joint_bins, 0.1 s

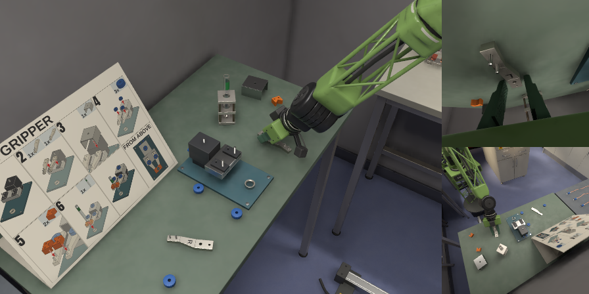R joints 5 48 99 84 -13 -66, 1013 -138 8, 52 -26 -81, 45 89 0, 33. Torso joints 623. Base. Camera 821 670 844, 26 -63 -73, -93 -36 -1

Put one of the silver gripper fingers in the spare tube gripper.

128 128 128 128 128 128 0 128 128 128 128
